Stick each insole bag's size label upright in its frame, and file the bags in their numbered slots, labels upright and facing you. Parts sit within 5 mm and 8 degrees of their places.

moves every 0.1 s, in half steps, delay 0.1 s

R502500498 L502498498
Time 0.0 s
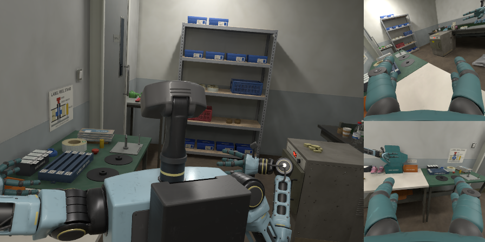C515 R550609520404506527526495596112t519434631i519566631m481566631r481434631e590662456 L382619479560507579576527440112t519566631i519434631m481434631r481566631e387589373

B501499500
B503497502
B506494504
B509490506
B512486507
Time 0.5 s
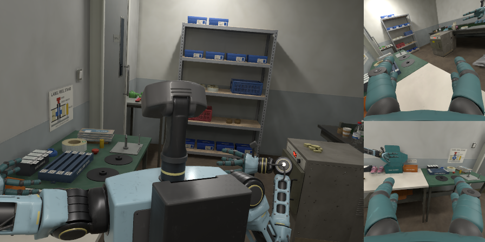C515 R550608522404507526526495596112t519434631i519566631m481566631r481434631e590662458 L383619479560507580576526441112t519566631i519434631m481434631r481566631e388589374

B514483509
B517480510
B520477512
B523474514
L502500502 B526472516
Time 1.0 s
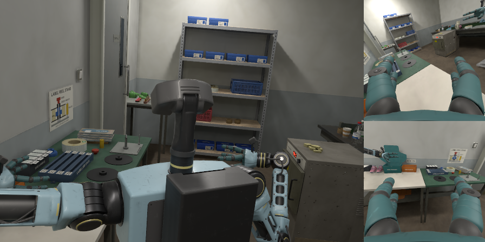C515 R552608534403506523523495597112t519434631i519566631m481566631r481434631e594662472 L386619486557507582578527443112t519566631i519434631m481434631r481566631e395589381

B529469518
B531466519
B533463520
B535461521
B538458523
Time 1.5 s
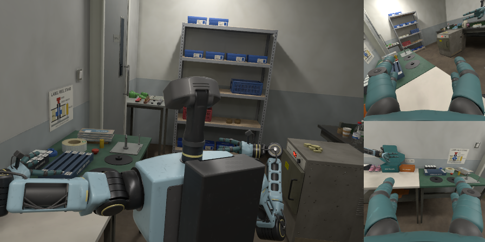C515 R553608560401507516515495599112t519434631i519566631m481566631r481434631e599662499 L391619500551507586582526449112t519566631i519434631m481434631r481566631e406589395

B540456524
B542454525
B543453526
B545451528
B546449529
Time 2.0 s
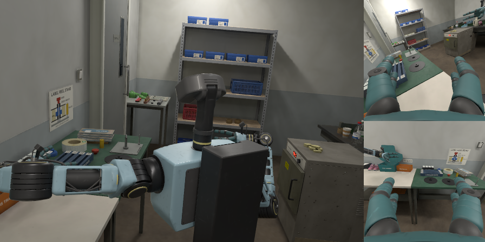C515 R552609590400506508507495600112t519434631i519566631m481566631r481434631e603662536 L396619517544507590586526456112t519566631i519434631m481434631r481566631e420589415

B548448529
B549447529
B550445530
B551444531
B552444531
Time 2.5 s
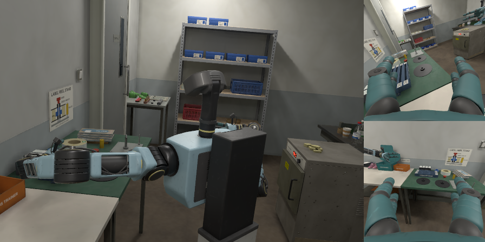C515 R546608633400507496495495600112t519434631i519566631m481566631r481434631e604662580 L400619541533507594591526467112t519566631i519434631m481434631r481566631e435589440

B552444532
B552443532
B553443532
B553443531
B552443531
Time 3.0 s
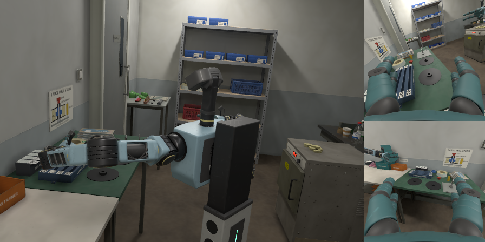C515 R536608673402506484483495598112t519434631i519566631m481566631r481434631e599662628 L401619566521507597594527478112t519566631i519434631m481434631r481566631e448589469

B552444531
B551445531
B550445531
B549446530
B549447529
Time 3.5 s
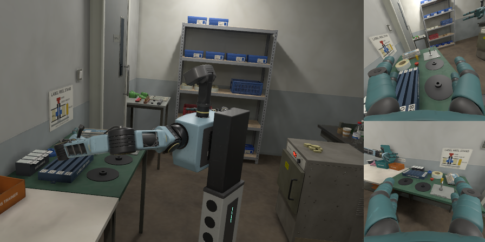C515 R521609712404507473472495596112t519434631i519566631m481566631r481434631e589662674 L399619590510507599596526489112t519566631i519434631m481434631r481566631e457589499

B547449528
B546450528
B544452527
B543454526
B540456525
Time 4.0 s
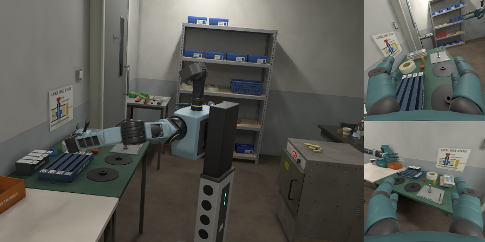C515 R504609745407506463463495593112t519434631i519566631m481566631r481434631e576662715 L396619611500507600596526498112t519566631i519434631m481434631r481566631e463589527

B538457523
B536460522
B534462521
B532465520
B529467518
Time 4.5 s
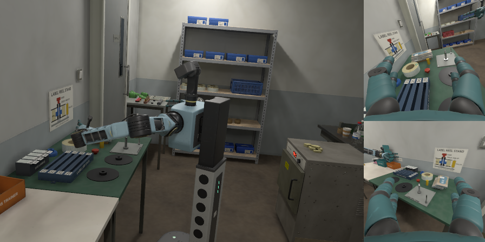C515 R490609768410506456456495589112t519434631i519566631m481566631r481434631e561662747 L392619626492507599596526506112t519566631i519434631m481434631r481566631e465589550

B527471516
B524473514
B521476513
B518479511
B516483510
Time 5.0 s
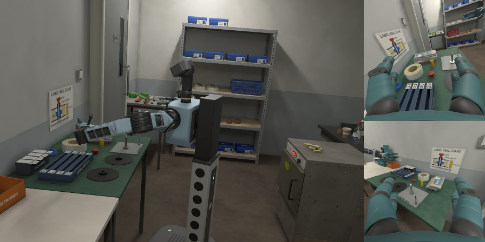C515 R476609787413506450450495586112t519434631i519566631m481566631r481434631e550662768 L387619638486507599596526512112t519566631i519434631m481434631r481566631e465589566

B513486508
B510489506
B507492504
B504495502
hold
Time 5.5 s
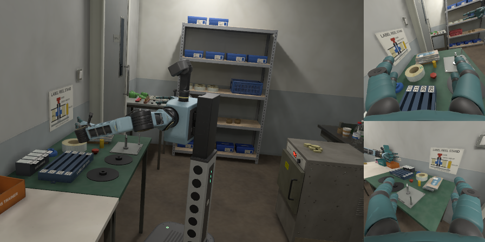C515 R471609793415506448448495585112t519434631i519566631m481566631r481434631e544662778 L385619643484507598595526514112t519566631i519434631m481434631r481566631e465589574

hold
hold
hold
hold
hold
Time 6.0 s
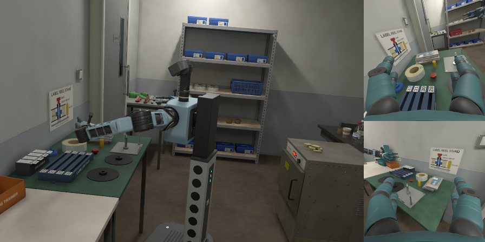C515 R470609793415506448448495585112t519434631i519566631m481566631r481434631e544662779 L385619643484507598595526514112t519566631i519434631m481434631r481566631e465589574

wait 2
R502498500 L502496500
R502490500e500490500 L502488500e500490500
R502476500e500476500 L502476500e500476500
R504460500e500460498 L502460500e500460500
R504446500e500448502 L504446500e500448500
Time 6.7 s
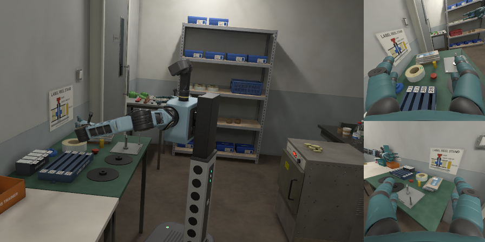C515 R470608793415506448448495585112t519434631i519566631m481566631r481434631e544661779 L385618643483507598595526514112t519566631i519434631m481434631r481566631e465588574

R504434500e499440508 L504432500e502442500
R502432500e499440510 L504430500e502440500
R502438500e500444504 L502438500e500444500
R502444500e500446500 L502444500e500446500
R502446500e500446498 L502446500e500446500
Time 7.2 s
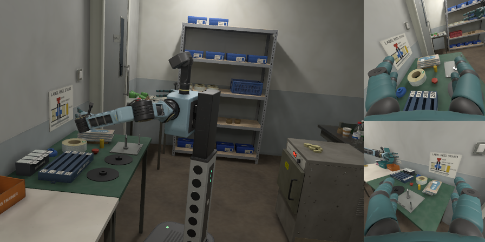C515 R471596793415507448448495585112t519434631i519566631m481566631r481434631e544649780 L385606643484507598595526514112t519566631i519434631m481434631r481566631e465577574

R502446500e500446498 L502444500e500446500
R502444500e500444500 L502442500e500444500
R504444500e500446498 L502444500e500444500
R504444500e500444500 L502444500e500444500
R504446500e500446498 L502446500e500444500
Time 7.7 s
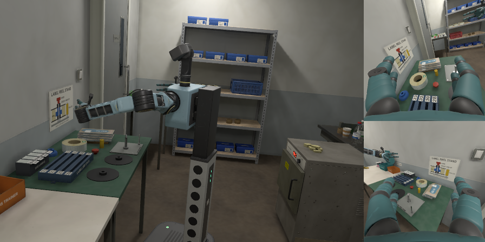C515 R470585793415507448448495585112t519434631i519566631m481566631r481434631e544638780 L385595643483507598595526514112t519566631i519434631m481434631r481566631e465565574

R502446500e500446498 L504444500e500446500
R502448500e500446498 L504446500e500446500
R502454500e501450492 L504452500e498448500
R504466500e501460490 L502466500e496458500
hold
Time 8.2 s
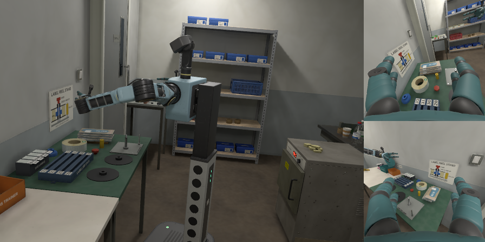C515 R470574793415507448448495585112t519434631i519566631m481566631r481434631e544627780 L385584643483507598595526514112t519566631i519434631m481434631r481566631e465554574

hold
hold
R502498500
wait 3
L496496504502498500500
L479496514504492500500
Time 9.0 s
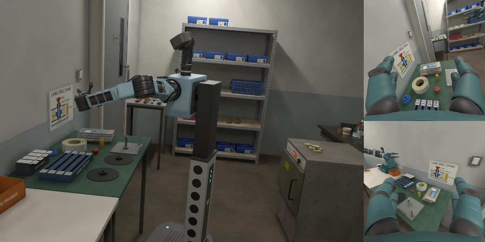C515 R470571793415506448448495585112t519434631i519566631m481566631r481434631e544624779 L385581643484507598595526514112t519566631i519434631m481434631r481566631e465551574

L454494528506482500500
L427494540510472499500e469530506
L402494546514460495500e461540509
L382498545521448490500e459552513
L369506536525436482500
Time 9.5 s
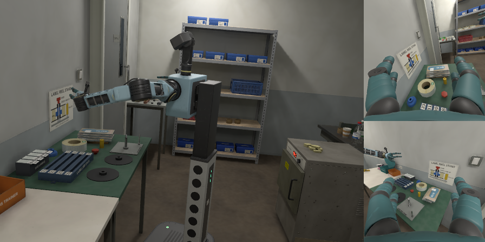C515 R471570793415506448448495585112t519434631i519566631m481566631r481434631e544624779 L374580649471502596593525527112t519566631i519434631m481434631r481566631e460556575

L361520513528426470500
L363544483530416456500e470592520
L376578448529410438500e488608519
L401622410530408422500e504618520
L438660373534408404500e524626522
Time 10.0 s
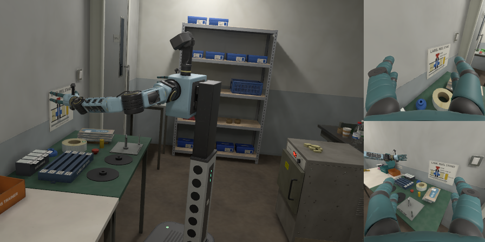C515 R470571793415507448448495585112t519434631i519566631m481566631r481434631e544624779 L348584651433496574574502567112t519566631i519434631m481434631r481566631e453573578

L485684338545410389500e547618518
L535690310564416377500e563596509
L578676296584418372500e571560496
L610646302596422379500e569530487
L628606331597428391500e564506481
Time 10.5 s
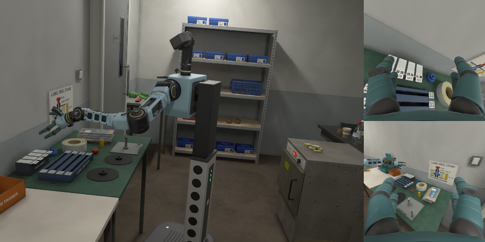C515 R470570793415507448448495585112t519434631i519566631m481566631r481434631e544624779 L340617622414541529503446584112t519566631i519434631m481434631r481566631e461592580

L629562370594440407500e556490480
L620524405584452422500e546484482
L602498432573464440500e537480483
L582482452560474457500e529482486
L559478469545482469500e521484490
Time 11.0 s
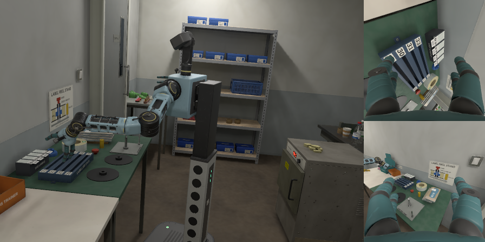C515 R471570793415506448448495585112t519434631i519566631m481566631r481434631e544624779 L366635591444573538427434520112t519566631i519434631m481434631r481566631e473593577

L537482483527490482500e513488493
hold
L508494499
hold
hold
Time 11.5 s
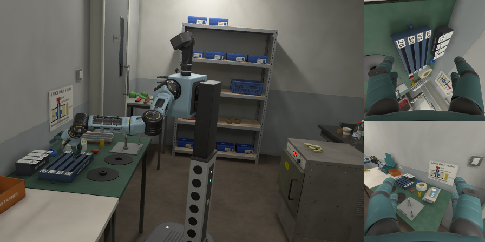C515 R471570793415506448448495585112t519434631i519566631m481566631r481434631e544624779 L374632587450572549418442501112t519566631i519434631m481434631r481566631e476591576

L502498500
hold
hold
L504496500
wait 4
B505500499
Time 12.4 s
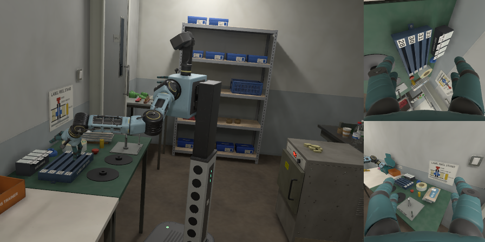C515 R471570793415506448448495585112t519434631i519566631m481566631r481434631e544624779 L374632587450572549418443501112t519566631i519434631m481434631r481566631e476591576

B515499498
B529498496
B541498494
B550497493
B555497493
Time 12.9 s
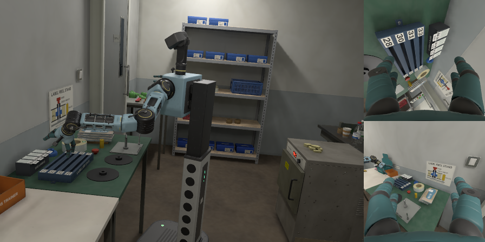C515 R461570799414506450449495586112t519434631i519566631m481566631r481434631e535624783 L361632594451571550418442502112t519566631i519434631m481434631r481566631e465590580

B555497493
B550497493
B541497494
B530498495
B516499497
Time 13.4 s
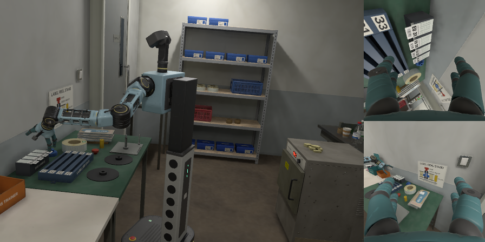C515 R439571811413507451451495587112t519434631i519566631m481566631r481434631e513624793 L335633608452572551418443504112t519566631i519434631m481434631r481566631e438591593

hold
hold
hold
hold
hold
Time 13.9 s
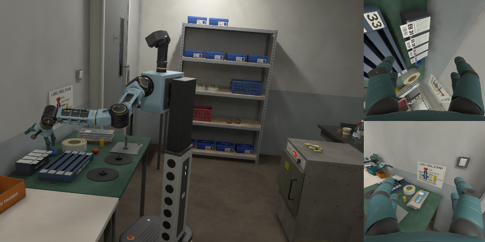C515 R438570812413506452452495587112t519434631i519566631m481566631r481434631e510624795 L333632610452571551418442504112t519566631i519434631m481434631r481566631e434591595

hold
hold
hold
hold
hold
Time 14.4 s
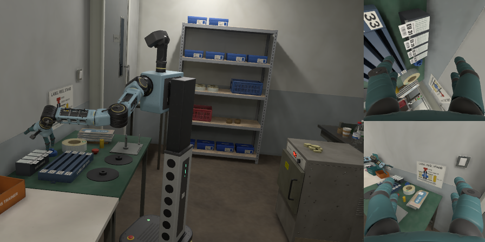C515 R437570813413507452452495587112t519434631i519566631m481566631r481434631e510624795 L332632610452572551418443504112t519566631i519434631m481434631r481566631e434591595

hold
R486514503503502492500 L500514502t500494500i500506500m500506500r500494500
R468532503505506482500 L502528500t500488500i500512500m500512500r500488500
R443554506510510471500 L502540500t500488500i500512500m500512500r500488500
R423572506515512461500 L502544500t500489500i500511500m500511500r500489500
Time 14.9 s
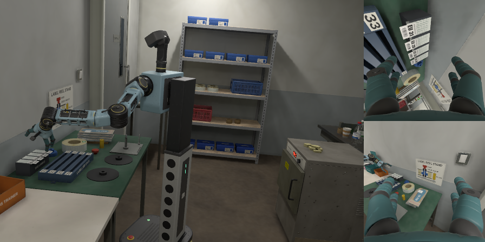C515 R434573813412512454453496588112t519434631i519566631m481566631r481434631e510623796 L332635610452572551418443504100t519558631i519441631m481441631r481559631e433591595

R409588503518516453500 L500544502t500489500i500511500m500511500r500489500
R402600500520518447500 L500542502t500489500i500511500m500511500r500489500
R402608494522522444500 L502530502t500489500i500511500m500511500r500489500
R405612486525524440500 Lt500489500i500511500m500511500r500489500
R410616475527526440500 Lt500489500i500511500m500511500r500489500
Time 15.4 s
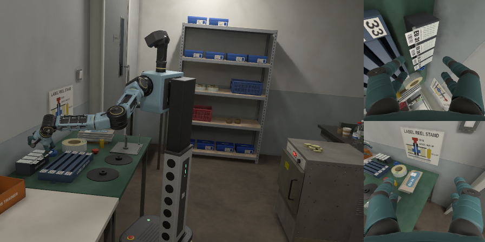C515 R414593813418547467462500592112t519434631i519566631m481566631r481434631e513617805 L332643610452572551418443504069t519541631i519457631m481457631r481543631e433593597

R416616467527526440500e449430588 Lt500489500i500511500m500511500r500489500
R427616462527526442500e420442576 Lt500488500i500512500m500512500r500488500
R439610461524526444500e396466552 Lt500495500i500512500m500512500r500488500
R453594464522524454500 Lt500494500i500505500m500505500r500494500
R466572469519520463500 Li500506500m500506500r500494500
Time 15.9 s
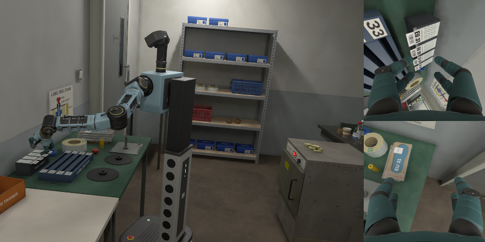C515 R398617806442581490477496597112t519434631i519566631m481566631r481434631e501605821 L332644610452572551418443504038t519527631i519472632m481472632r481528632e433594597

R482544478514512477500 Lt500495499i500505499m500505499r500495499
Lt500499499i500502499m500502499r500498499
Lt500499500i500502500m500502500r500499500
R502502502
hold
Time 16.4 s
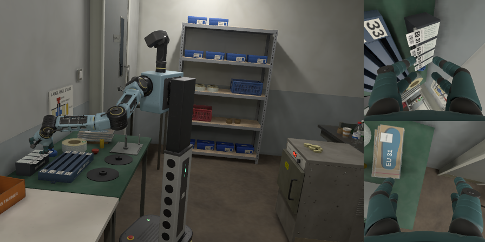C515 R395625803453588500483491598112t519434631i519566631m481566631r481434631e489606821 L332644610452572551418443504031t519523631i519476631m481476631r481524631e433594597

hold
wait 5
R504498500
R506498500
hold
hold
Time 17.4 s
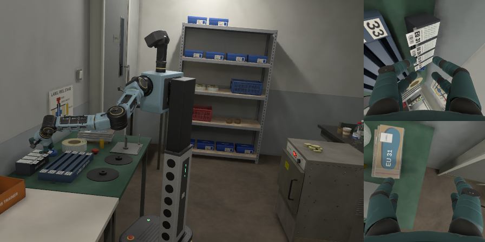C515 R395625803453588500483491598112t519434631i519566631m481566631r481434631e489606821 L332644610452572551418443504030t519523631i519477631m481477631r481524631e433594597

hold
hold
R502500502 L500516502
L500536502
L498558502
L498570502
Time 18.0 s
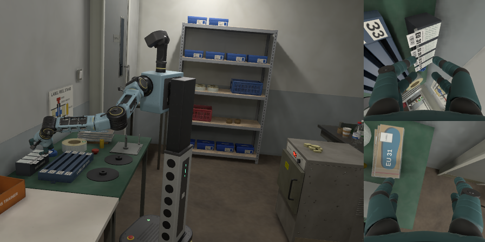C515 R395625803453588500483491598112t519434631i519566631m481566631r481434631e489606822 L332645610452572551418443504030t519523631i519477631m481477631r481524631e432595597

L496566502
L496556502
L496540502
L496526500
Le493516513
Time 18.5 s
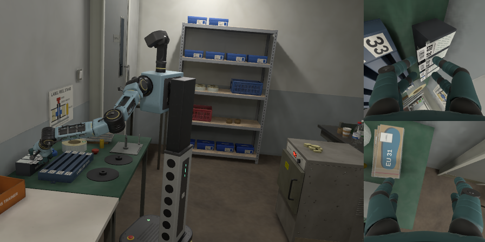C515 R395625803453588500483491598112t519434631i519566631m481566631r481434631e489606822 L330659611453572551418443504030t519523631i519477631m481477631r481524631e428599601

L500504500e498530522
Le500542530
L502498502t500494500i500506500m500506500r500494500e500542530
L500496502e496530524
Lt500494500i500506500m500506500r500494500e497516516
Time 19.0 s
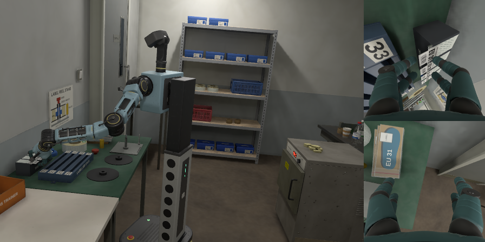C515 R395625803453588500483491598112t519434631i519566631m481566631r481434631e489606822 L330660611452572551418443504028t519522631i519478631m481478631r481523631e428605605

L500494500t500494500i500506500m500506500r500494500
L502494500t500494500i500506500m500506500r500494500
L504492500t500494500i500506500m500506500r500494500
Lt500494500i500506500m500506500r500494500
L504494500t500494500i500506500m500506500r500494500
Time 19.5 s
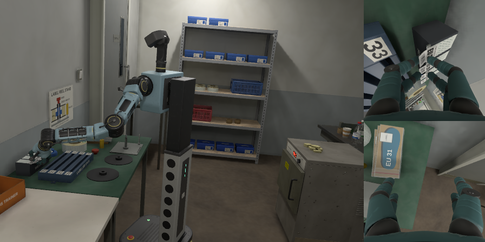C515 R395625803453588500483491598112t519434631i519566631m481566631r481434631e489606822 L329659611452572551418443504009t519512631i519487632m481487632r481514632e427607607

L504494500t500494500i500506500m500506500r500494500
Li500506500m500506500r500494500
Lt500497499i500506498m500505498r500495498
Lt500493496i500511494m500510495r500490495
L502496502t500489494i500517491m500515491r500485491
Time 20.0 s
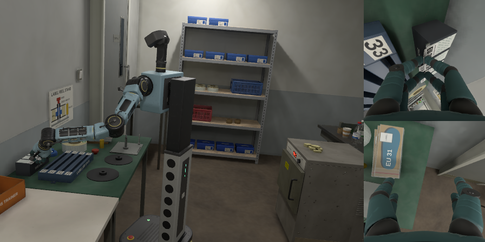C515 R395625803453588500483491598112t519434631i519566631m481566631r481434631e489606822 L330659610452572551418443504000t519507632i519492632m481494632r481507632e428607607

L502492502i500516491
L502488502t500489495i500517491m500515492r500485492
L504482500
L504478500
L504474500
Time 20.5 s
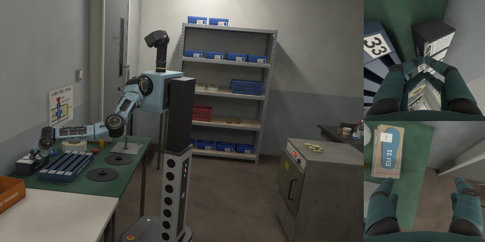C515 R395625803453588500483491598112t519434631i519566631m481566631r481434631e489606822 L330657611452572551418443504000t519505631i519493631m481495630r481506630e428607606

L502466502
L502456504498502502500
L503450514494508506500
L506448529485516513500
L508458547474528520500
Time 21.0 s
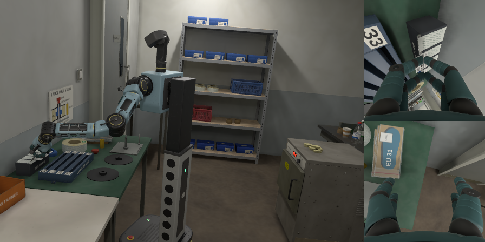C515 R395625803453588500483491598112t519434631i519566631m481566631r481434631e489606822 L330652611452572550418442505000t519505631i519493631m481495630r481506630e430605604

L509468565464538527500
L510480577455548533500
L511486585451552534500
L511488587449556534500
L511488589449556534500
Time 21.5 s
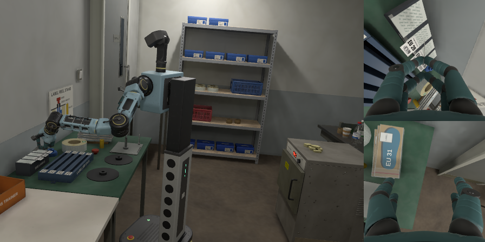C515 R395625803453588500483491598112t519434631i519566631m481566631r481434631e489606821 L331645624451575544436435541000t519505631i519493631m481495630r481506630e434604603

L511490589449558532500e495478486
L511490589447558530500
L513492589448558528500
L513492589448558526500
L511492587448560526500
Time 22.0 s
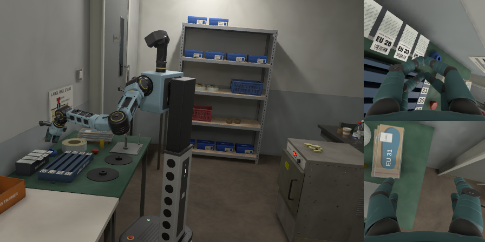C515 R395625803453588500483491598112t519434631i519566631m481566631r481434631e489606822 L332643640450579536471446579000t519505631i519493631m481495630r481506630e433600600

L511494587448560524500
L511494587448560522500
L511494589448560520500
L511494587448562518500
L511494585448562518500
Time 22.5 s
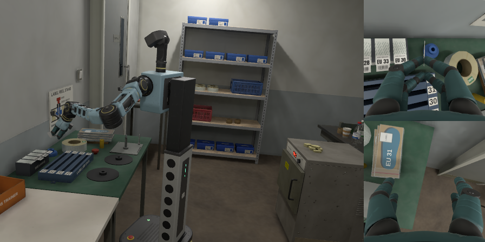C515 R395625803453588500483491598112t519434631i519566631m481566631r481434631e489606822 L335642660449583525521484596000t519505631i519493631m481495630r481506630e423593599

L511494585449562516500
L511494587447562514500
L511496589447562512500
L511496589447564510500
L511496589447564508500
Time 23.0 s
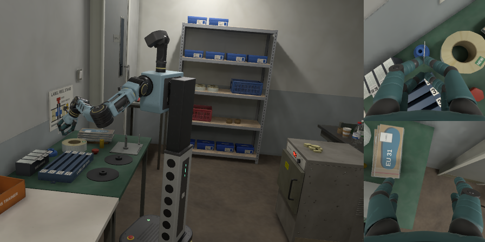C515 R395625803453588500483491598112t519434631i519566631m481566631r481434631e489606822 L336642677449585515560522577000t519505631i519493631m481495630r481506630e410597608

L511496589447564508500
L511498589447564506500
L511498589448564504500
L511498589448564504500
L511498589448564502500
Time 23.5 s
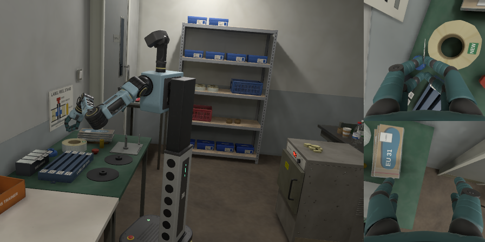C515 R395625803453588500483491598112t519434631i519566631m481566631r481434631e490606822 L338642693450586506582545536000t519505631i519493631m481495630r481506630e399604624

L511500587448564500500e447488590
L511500587448566498500e451480592
L511500587448566496500
L511500587448564494500
L511502585448564492500
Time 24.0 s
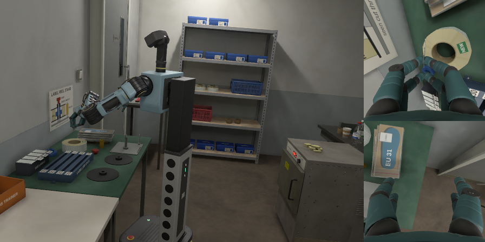C515 R395625803453588500483491598112t519434631i519566631m481566631r481434631e490605822 L340642712450587496585548478000t519505631i519493631m481495630r481506630e389602643

L511502585448564492500
L511502585449564490500
R502498498 L511502587449564488500
L511502587449564486500
L511504587449564484500
